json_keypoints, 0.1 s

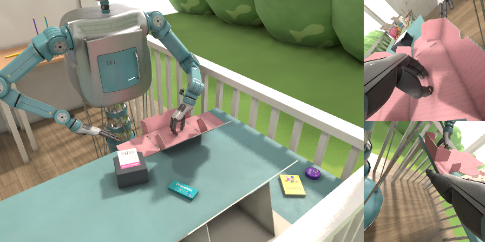R 206 -197 724, 8 12 -99, 58 80 15, 30, tips 55 104 74, 27 144 97, 4 154 102. L 396 150 778, 2 -4 -100, -25 97 -5, 31, tips 13 -26 123, 21 -72 125, 4 -72 125. Base. Camera 1408 -536 1628, -69 48 -55, 58 81 -2
{"right": {"points": [196.3, -211.9, 842.2, 192.0, -217.2, 719.8, 220.8, -177.1, 727.2], "thumb": [55.3, 103.8, 74.3], "index": [27.2, 143.8, 97.0], "middle": [4.0, 153.7, 102.1]}, "left": {"points": [394.4, 155.3, 897.6, 389.9, 174.8, 776.6, 402.9, 125.3, 779.0], "thumb": [13.3, -26.0, 123.2], "index": [21.2, -72.1, 125.2], "middle": [4.1, -72.3, 125.0]}, "base": [0.0, 0.0, 0.000]}

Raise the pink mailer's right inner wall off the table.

{"right": {"points": [198.6, -210.5, 823.4, 193.7, -217.2, 701.1, 223.6, -177.6, 707.9], "thumb": [54.5, 103.7, 74.4], "index": [27.1, 143.9, 97.1], "middle": [4.0, 153.7, 101.1]}, "left": {"points": [392.3, 157.4, 890.6, 385.2, 182.4, 769.3, 401.2, 121.5, 772.2], "thumb": [19.5, -14.7, 125.9], "index": [21.2, -72.4, 125.2], "middle": [4.0, -72.6, 125.1]}, "base": [-0.1, 0.1, 0.000]}
